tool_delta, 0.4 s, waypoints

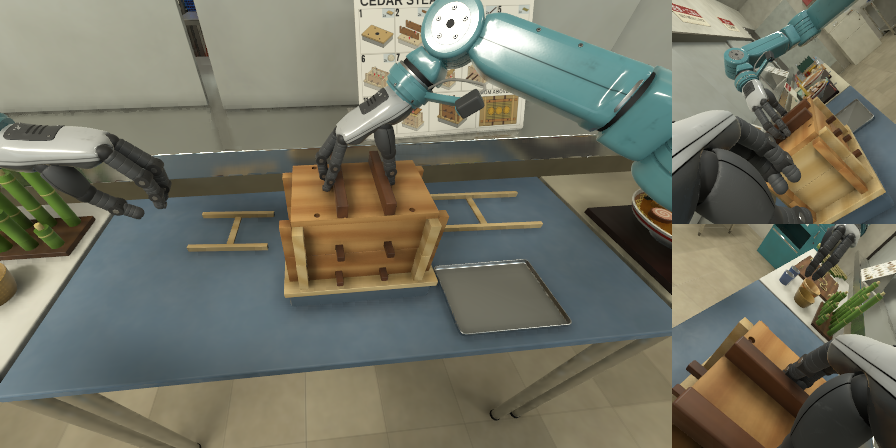R 37 270 377, -1 100 -1, -100 -1 -8, 85, tips 16 -4 125, 23 99 126, 6 93 126. L -250 243 285, 39 91 11, -88 40 -26, 23, tips 15 -28 125, 24 -66 125, 6 -66 125. Base. Head -5 45. Camera 499, 0 70 71, 100 0 0

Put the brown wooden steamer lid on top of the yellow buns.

R501500503500500500505t500495499i500502499m500504500 L500500500500500500501t500500500i500500500m500500500 B500500500 E500500
